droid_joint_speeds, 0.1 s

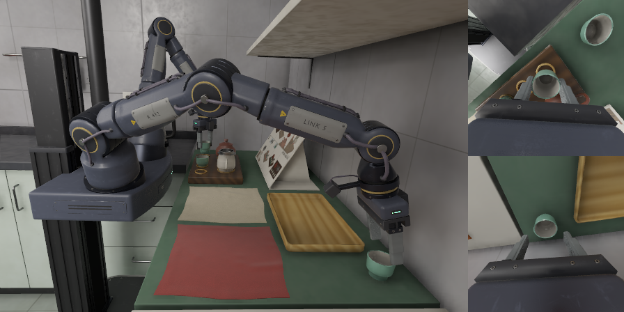R joints 17 63 1 37 -18 59 -10, 706 -404 73, 27 -1 -96, 5 100 0, 72. L joints 35 6 3 131 -30 35 -50, 276 357 89, 1 -1 -100, 68 74 0, 51. Torso joints 507. Base. Camera 375 -870 386, 3 96 -27, 100 -2 4

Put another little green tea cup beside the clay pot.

[0.00, 0.00, 0.00, -0.01, 0.00, 0.00, 0.00, 0.34, 0.01, 0.22, -0.08, 0.05, -0.20, -0.26, 0.16, 0.63, 0.000, 0.000, 0.000, 0.00]
